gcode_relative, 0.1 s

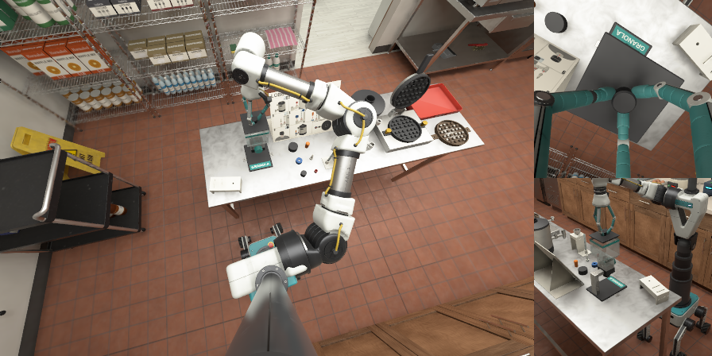R 610 -147 357, 0 3 -100, 9 100 3, 21, tips 0 -16 198, 16 9 199, -14 9 199. Camera 93 -25 1004, 34 -12 -93, -33 -94 0

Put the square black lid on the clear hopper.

G91 G1 X0.0 Y0.0 Z0.0 A0.0 B0.0 C0.0 S17.4
